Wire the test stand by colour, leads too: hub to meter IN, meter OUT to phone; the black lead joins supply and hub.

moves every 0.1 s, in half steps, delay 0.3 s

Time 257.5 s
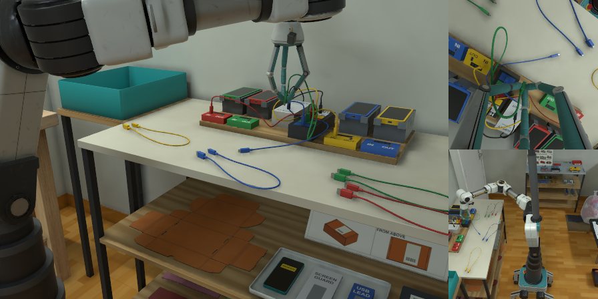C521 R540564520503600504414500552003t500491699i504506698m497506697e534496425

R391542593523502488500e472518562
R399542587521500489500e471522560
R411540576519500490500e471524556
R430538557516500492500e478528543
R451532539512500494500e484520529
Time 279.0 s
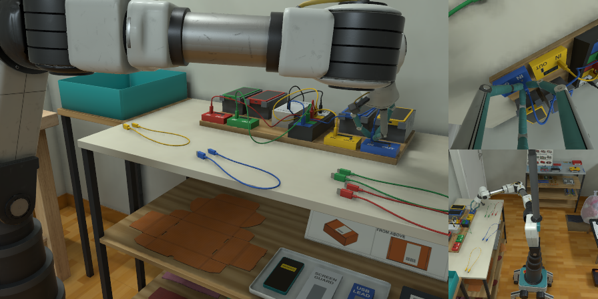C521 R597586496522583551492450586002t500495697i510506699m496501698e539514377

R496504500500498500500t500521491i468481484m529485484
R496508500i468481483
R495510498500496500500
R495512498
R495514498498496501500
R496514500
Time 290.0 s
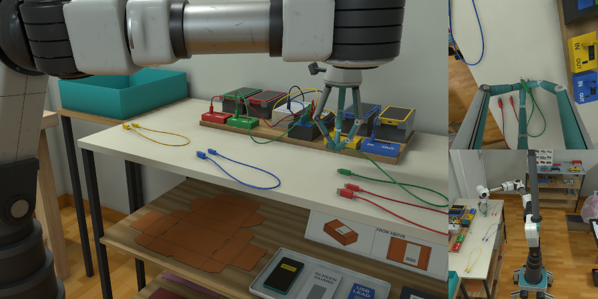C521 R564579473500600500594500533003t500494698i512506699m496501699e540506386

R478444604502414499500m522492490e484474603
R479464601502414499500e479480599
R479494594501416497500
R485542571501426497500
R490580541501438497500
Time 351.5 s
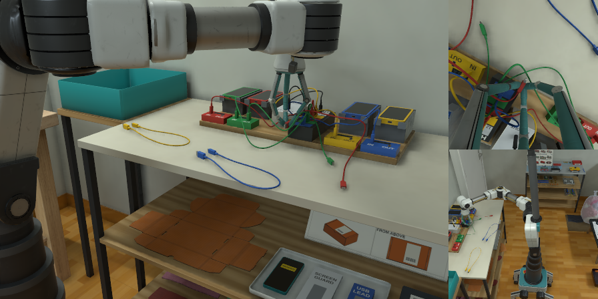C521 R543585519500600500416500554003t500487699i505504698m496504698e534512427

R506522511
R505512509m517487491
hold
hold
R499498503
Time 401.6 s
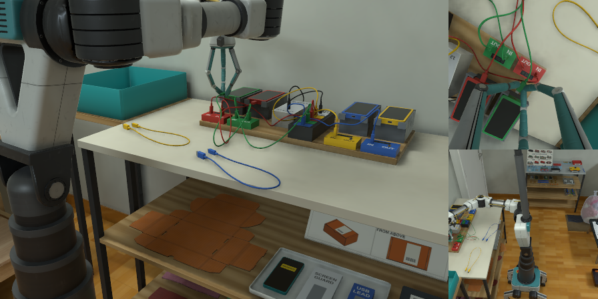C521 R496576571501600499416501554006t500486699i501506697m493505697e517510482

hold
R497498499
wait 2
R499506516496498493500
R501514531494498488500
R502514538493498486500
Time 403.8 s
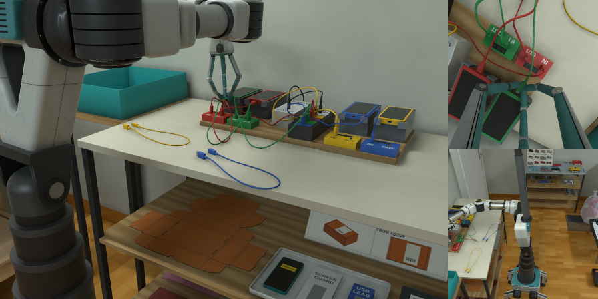C521 R498581577507600496415509552006t500486699i501506697m493505697e507512489

R497498499502502499500
R498498501
R502498504
R503498505
R501498506
hold
R500498504
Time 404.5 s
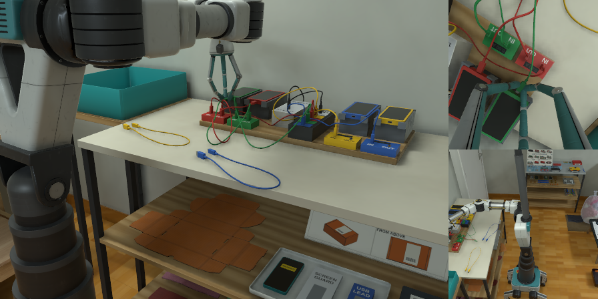C521 R499581578508600496416508553006t500486699i501506697m493505697e507512489

hold
hold
R499498503
hold
hold
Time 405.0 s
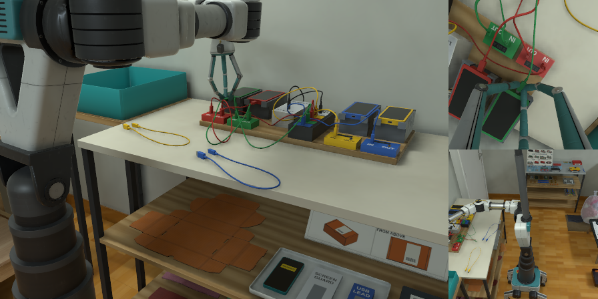C521 R499581579508600496416508553006t500486699i502505698m495505697e506512490

R500498504
R503498505t500520492i483484490m517488491
R503498505
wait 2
R503498505t500522492i480484489m518488491
R504498507t500523492i478483488m519487490
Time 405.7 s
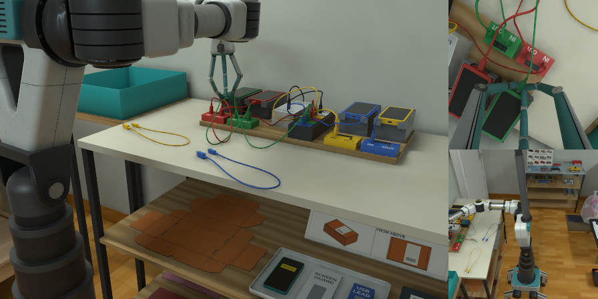C521 R499581579507600496416508553005t500485698i503505698m496505696e506512490

Ri477484487
Rt500523491m519486490
hold
hold
R502498508t500524491i475483486m520486489
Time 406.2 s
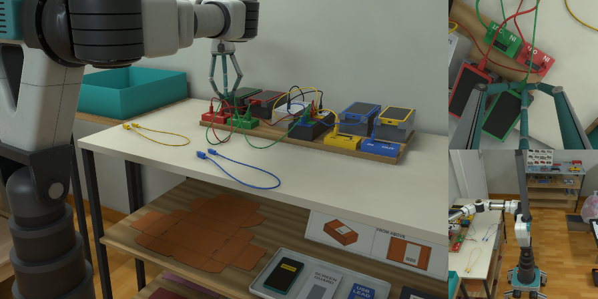C521 R500581579507600496416508553005t500485698i504505698m497505696e505512490

hold
hold
R504498507m519486489
hold
Rt500523491
Rm518486490
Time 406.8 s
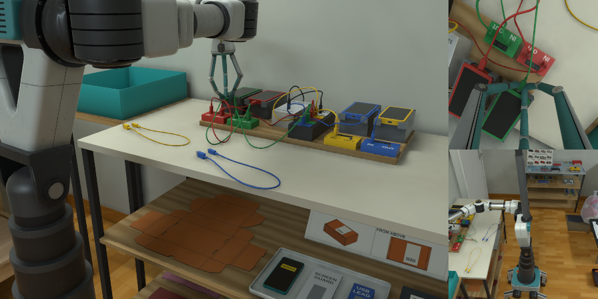C521 R500581579507600496416508553005t500485699i504505698m497505696e505512491

hold
Rt500524491m519486489
hold
R503500510
hold
R503500510m518486490
hold
Rm517486490
hold
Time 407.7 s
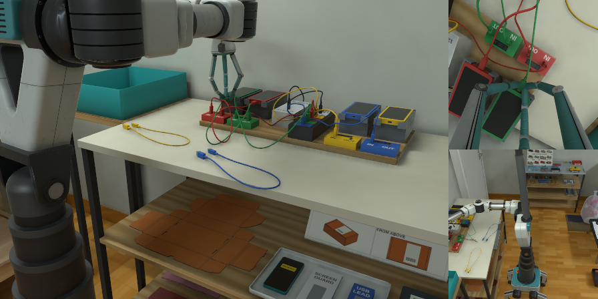C521 R500581580507600496416509553005t500485699i506504698m499505696e504512491

hold
R502498508
R503498510
hold
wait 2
R503498510502504499500m515487491e489492506
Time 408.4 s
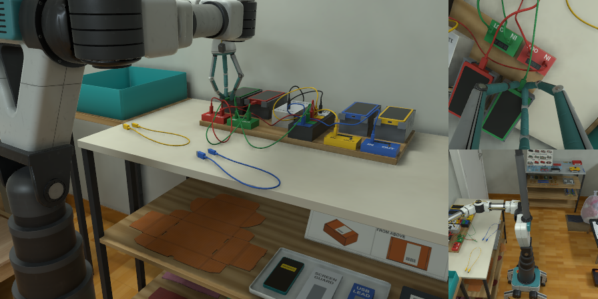C521 R500581580507600496416509553006t500485699i507504698m500505695e503512491

R503498510502510499500t500524491
R504498512502512499500
R501500511502512499500
hold
Rt500523492i469487486m512487493
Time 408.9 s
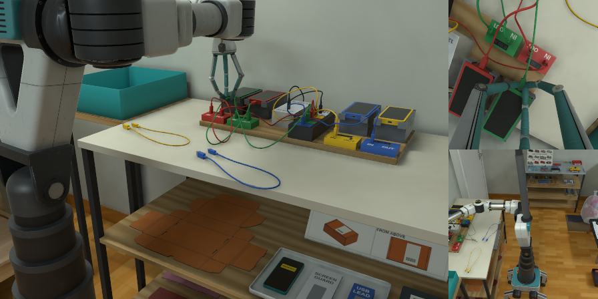C521 R501581580507600495418509556006t500485699i508503699m502504694e502511492

hold
hold
R498498501t500522492i470489486m510489494
R497496495t500521492i471490486m508489494
Rt500520493i472491487m508490495
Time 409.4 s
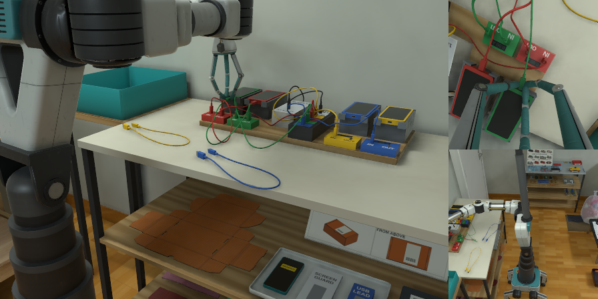C521 R501581581507600495420509560008t500484699i509502699m504504694e502511492

Rt500515495i479492491m506492496
Rt500505499i494497498m503497499
Rt500499500i501499500m501499500
Rt500498500i502500500m499500500
Rt500498500i501500500
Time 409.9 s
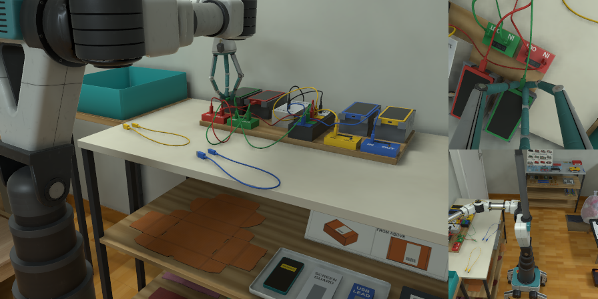C521 R501581580507600496420509559007t500485699i508504699m502505694e504511491

Rt500498499i501501499m497501500
Rt500497500i502501500m496502501
Rt500498500
Rt500501500i501501500m496501501
R497500495504502500500t500503500m496501501
R495502491512504501500t500503500m495501501
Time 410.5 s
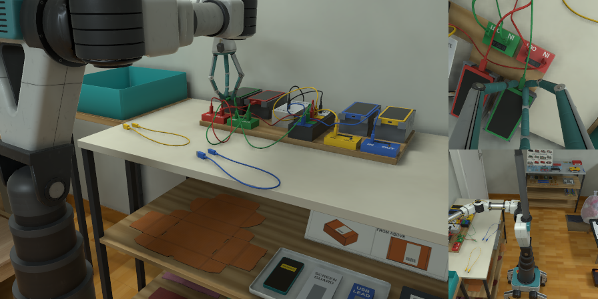C521 R501580580507600496420508559013t500480699i512504699m501506694e504511491

R494504489516504501500
R495504487516504501500m496502502
R494504488514502502500
R494504489514502502500
R495502491510502502500m498500501
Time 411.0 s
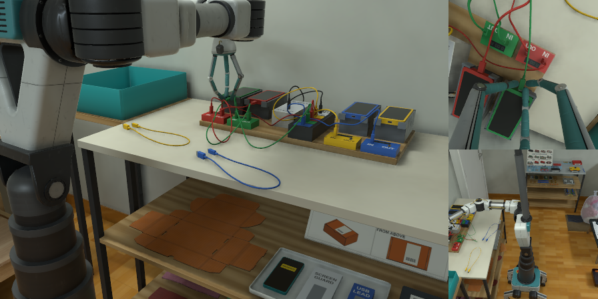C521 R500581580508600502421504561013t500482699i513505699m498507694e512512486

Rt500501500
R497498499m499499500
R496498502m500499500
Rt500499500i497501500m491498504
Rt500503499i494499498m494497502
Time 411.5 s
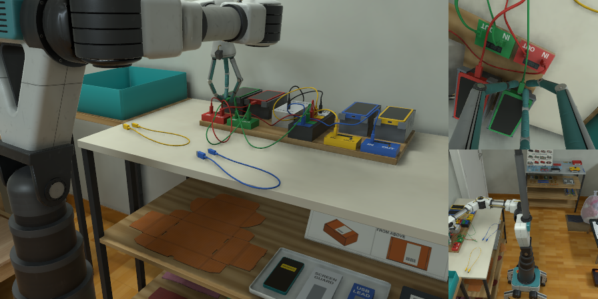C521 R500582578507599510422499563015t500482699i513505699m496508696e517513481

Rt500510497i487494495m502493499
Rt500517494i481489491m511489494
Rt500520493i479488490m517486492
Rt500520493i479487490m517486491
Rt500516494i483489492m512488494
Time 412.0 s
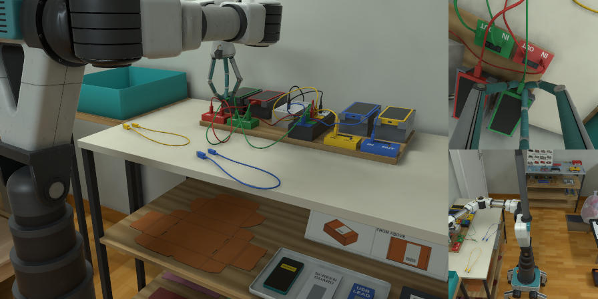C521 R500582579507599510422499562009t500483699i507504698m496507696e517513482

Rt500513496i487492494m507491496
hold
hold
R500496500494500505500
R502496504489500508500
R500494504485500510500
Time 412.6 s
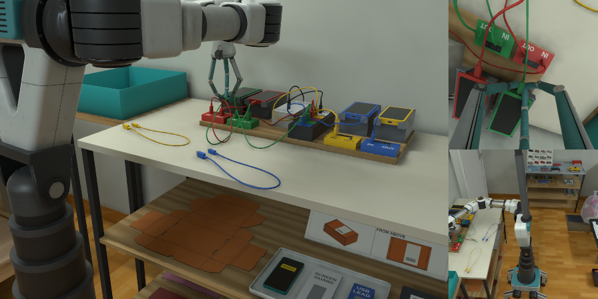C521 R500582579507599510422499563007t500484698i506504697m497506696e517513482

R500496504486500507500t500514495i486491494m509489495
R500496504489500506500t500517494i483489492m511488494
Rt500519493i481488490m514487492
R502498504t500520493i479487490m514486492
R503498505
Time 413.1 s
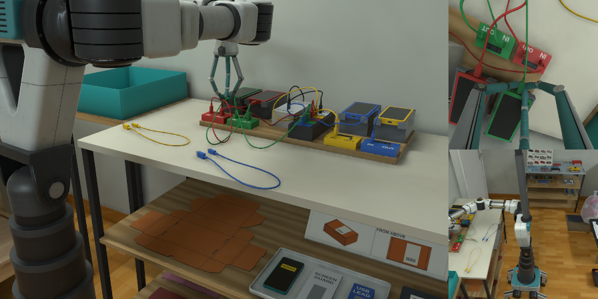C521 R500581579501600502422500563007t500484698i506504697m498506696e512513485

hold
hold
hold
Rt500522492i476487488m513486492
R501498506t500523491i474487487m514485491
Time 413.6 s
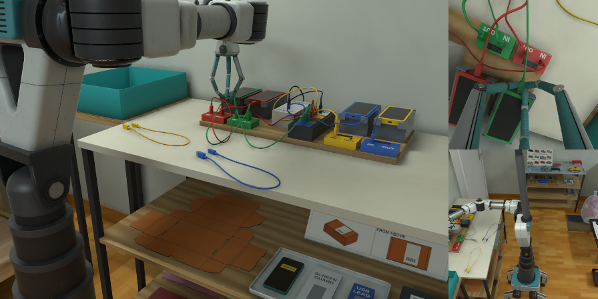C521 R500581579500600500422500562006t500484698i507503697m500505695e510513487

hold
hold
Rm517486490
hold
hold
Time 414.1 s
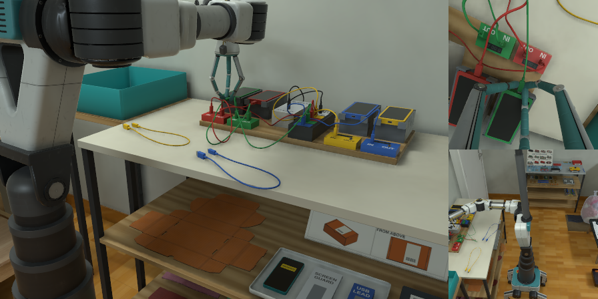C521 R500581579500600499422500563006t500484698i507503697m500505695e509513488

R501496506t500525490i471486485m518484489
R502496508m519484489
Ri470486485
hold
hold
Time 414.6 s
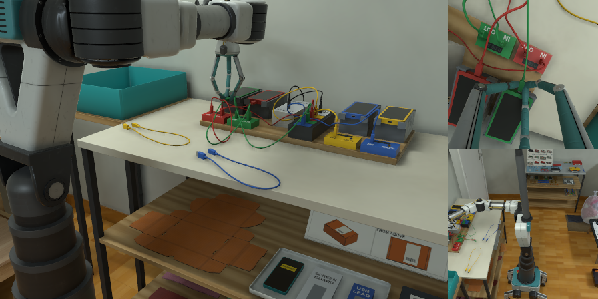C521 R500581579500600499422500563006t500484698i508502697m501504695e509513488

R502496508i468487484m518484489
R503496510
hold
Ri467488484
hold
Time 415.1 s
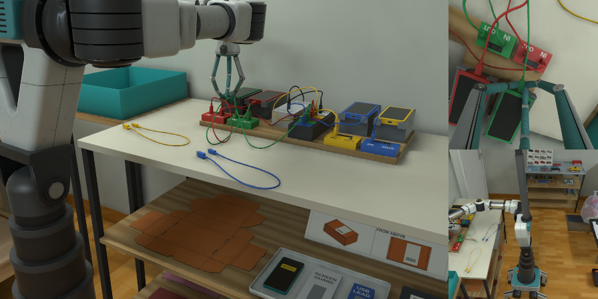C521 R501581580500600499422500563007t500484698i509502698m503504694e509513488

Ri466489483
hold
hold
R502496508t501527489i462488480m519483487
Rt501528489
R503496510i461489480
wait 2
Ri465483481
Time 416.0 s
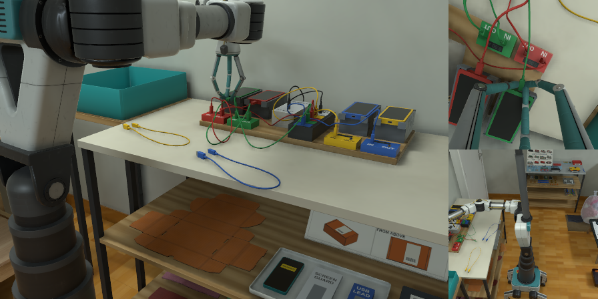C521 R501581580500600499422500563008t500485698i509502698m504504694e508513489

hold
hold
Rt501528488i464485480m518483487
Rt501528488
R500496509502504499500t501528488i463486480
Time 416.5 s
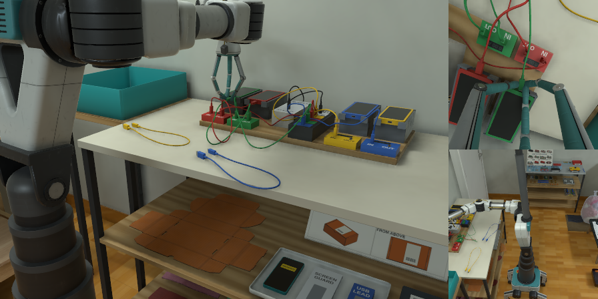C521 R501581580500600499422500563009t500484698i510501698m505503693e508512489

R500496509502508499500
hold
hold
hold
R500496509502506499500t501528489i461487480
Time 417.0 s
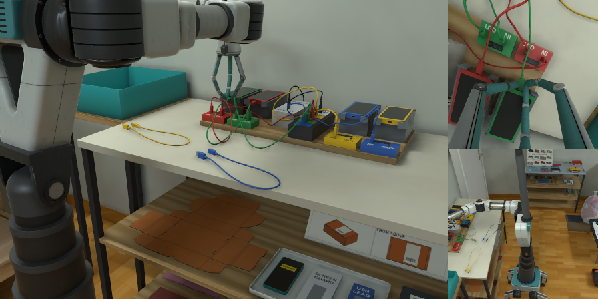C521 R501581580500600499424500565010t500485698i511500698m506503693e507513489

R500496509502512499500
R498496510502518499500
R498498510502518499500
R498498510502518499500t501527489i460489480
R498498510502518499500
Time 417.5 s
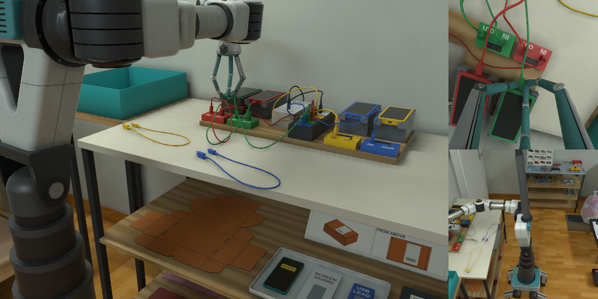C521 R502581581500600499426500568010t500485698i512500698m507503693e507513489

R500498509502520499500e496494500
R500498509502518499500t501528489i458490480
R500498509502512499500
hold
Rt501527489i458491479
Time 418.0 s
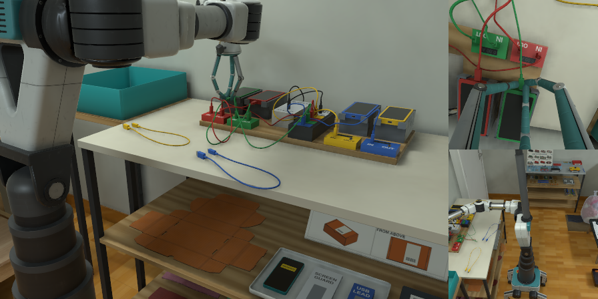C521 R501581581500600499436501577011t500485698i512500698m508503692e506512490

R500498509503502501500
Rt501527489i457492479
hold
hold
R500498509502506499500
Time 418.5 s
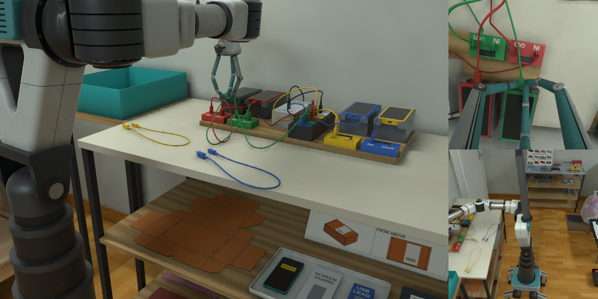C521 R501581581500600499441500581011t500485698i512500698m507502692e507512489

R500498509502510499500t501527489i457493479
R500498509502514499500t501527490i456493479
R500498509502514499500t501526490
R501500511502514499500t501526490
R501500511502514499500t501526490i456494479
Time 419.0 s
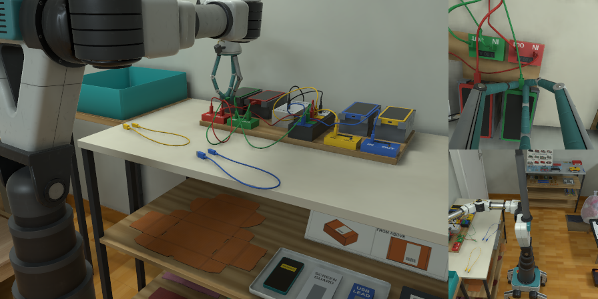C521 R501581581499600499443500582011t500485698i512500698m507503692e507512489

R501500511502514499500t500529488i462486481
R501500511502514499500
R501500511502510499500
R500498509502506499500
Ri460489480m513486490
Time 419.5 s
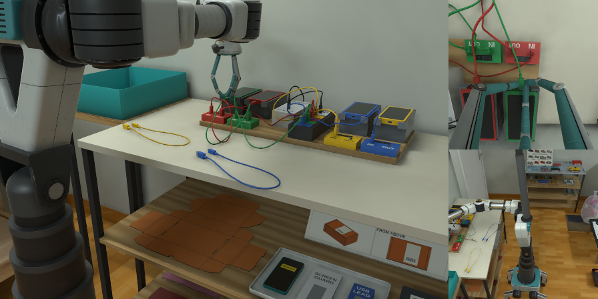C521 R501581581500600499452500587012t500484698i513499698m508502692e506512490

hold
hold
R497498504t500534485i453487475m518483486
R496498497t500535484i452486474m520482485
hold
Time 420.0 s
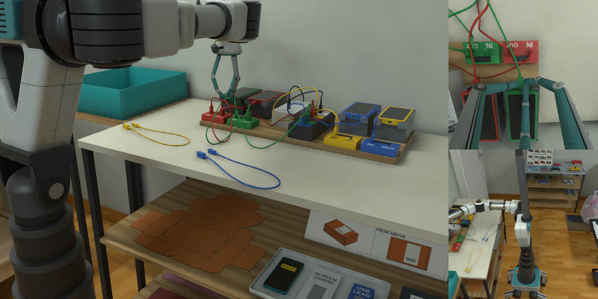C521 R502581582500600499456500590014t500484698i514497698m509501691e506512490

Rt500527489i464486482m515486489
Rt500509497i487495495m505494496
Rt500499500i500499500m500499500
Rt500498500i501500500m499500500
Rt500498500i501501500m498501500
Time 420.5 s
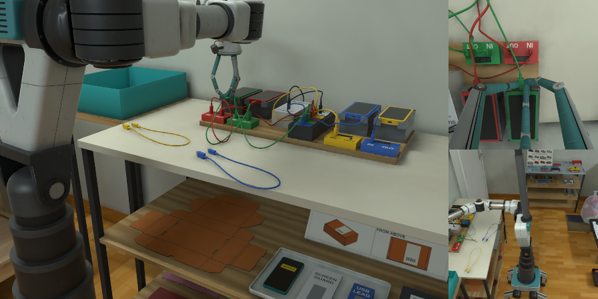C521 R502581581500600500456500590014t500484698i514498698m509502691e507512489

Rt500499500m496501501
Rt500499500i500501500m496502501
Rm495502502
R496498497
R495498494500490500500m495502502
R494498489500480500500m495502502
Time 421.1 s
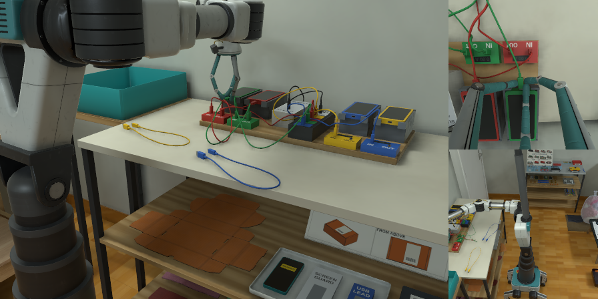C521 R501581582500600500456500590018t500480698i517499699m508502691e508512489

R493498486500472500500m495502502
R492498484500472500500
R490498485500470500500
R490498485499470498500m500499500
R490498485499470498500
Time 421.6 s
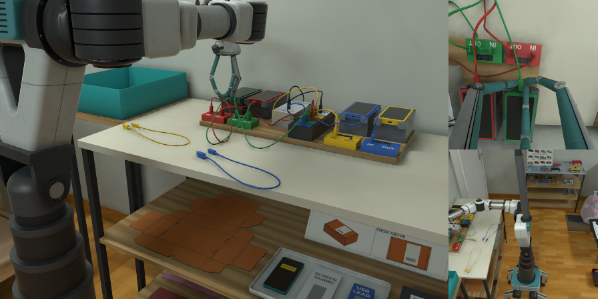C521 R501581580500600500444499583016t500480698i517499699m503505693e510513487

R490498485500470500500m502498499e510496493
R490498485500470500500m503499499
R491496487500472500500
R491498487500472500500i501501500m500499500
R491498487500474500500i501506500m487504504
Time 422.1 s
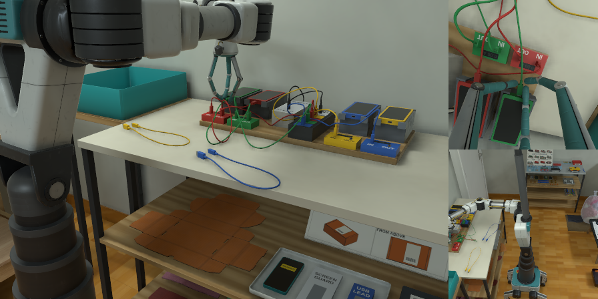C521 R499581577500600500428500569016t500480698i517499699m504504692e512513485

R493498490500482500500t500500501i500508501m483505506
Rt500501501i500507501m484505506
Ri500505501m490503503
hold
hold
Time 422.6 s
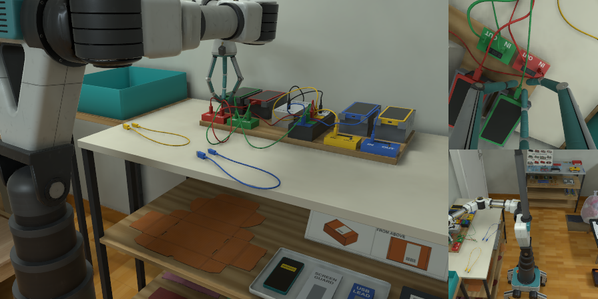C521 R498581575500600500416500554022t500480699i517507699m489508698e515512483

Rm498500501
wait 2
R494500501
R493504504
R489504506
R489502506
